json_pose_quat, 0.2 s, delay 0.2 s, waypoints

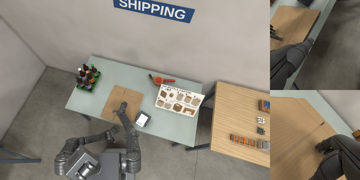R 595 -107 763, 3 -1 -100, 98 -20 3, 81, tips 13 -11 103, 18 89 104, 3 89 106, -11 90 102, -24 88 86. L 328 -21 768, -13 23 -97, -77 59 24, 24, tips 46 -87 63, 22 -121 81, 3 -127 88, -14 -119 85, -33 -100 76. Base. Camera 87 -218 2370, 40 -1 -91, -3 -100 0
{"right": {"position": [0.595, -0.107, 0.763], "rotation": [0.013, 0.775, 0.631, 0.010], "gripper": 0.081, "thumb": [0.013, -0.011, 0.103], "index": [0.018, 0.089, 0.104], "middle": [0.003, 0.089, 0.106], "ring": [-0.011, 0.090, 0.102], "little": [-0.024, 0.088, 0.086]}, "left": {"position": [0.328, -0.021, 0.768], "rotation": [0.007, 0.433, -0.892, -0.130], "gripper": 0.024, "thumb": [0.046, -0.087, 0.063], "index": [0.022, -0.121, 0.081], "middle": [0.003, -0.127, 0.088], "ring": [-0.014, -0.119, 0.085], "little": [-0.033, -0.100, 0.076]}, "base": [0.000, 0.000, 0.000]}

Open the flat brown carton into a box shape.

{"right": {"position": [0.594, -0.107, 0.755], "rotation": [-0.002, 0.771, 0.637, 0.001], "thumb": [0.013, -0.009, 0.104], "middle": [0.006, 0.092, 0.106]}, "left": {"position": [0.342, -0.026, 0.755], "rotation": [0.008, 0.433, -0.892, -0.131], "gripper": 0.025, "index": [0.022, -0.122, 0.080], "middle": [0.003, -0.129, 0.085], "ring": [-0.015, -0.121, 0.082], "little": [-0.034, -0.103, 0.072]}}
